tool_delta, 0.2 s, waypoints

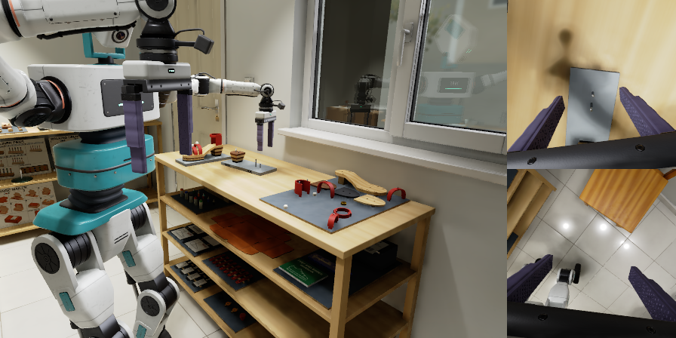R -161 154 607, 0 100 0, -38 0 -93, 128. L 60 343 1578, 0 100 0, -49 0 -87, 93. Base. Camera 472, 0 28 96, 100 -1 0

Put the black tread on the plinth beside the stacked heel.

R500500500 L507502501500500506500 B501500500
